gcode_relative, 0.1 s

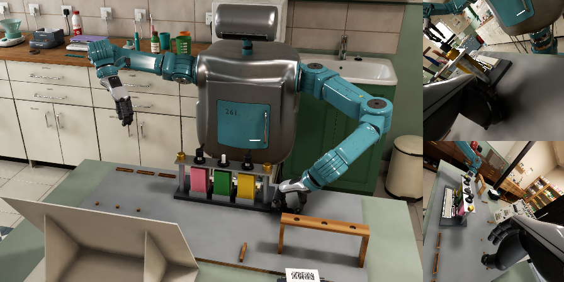R 462 -328 253, -1 1 -100, 72 70 0, 32, tips 15 23 124, 24 70 125, 6 70 125. L 518 215 31, 0 0 -100, 26 97 0, 19, tips 15 -29 124, 24 -62 126, 7 -63 126. Base. Camera 1622 247 834, -86 -21 -46, -24 97 0

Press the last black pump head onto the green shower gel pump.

T1 G91 G1 X0.0 Y0.0 Z0.0 A0.0 B0.0 C0.0 S32.4
T2 G91 G1 X0.0 Y0.0 Z0.0 A0.0 B0.0 C0.0 S0.8
T2 M100 (thumb) 0.9 -9.4 -5.2
T2 M100 (index) -1.1 3.8 -2.1
T2 M100 (middle) 0.0 4.1 -2.4
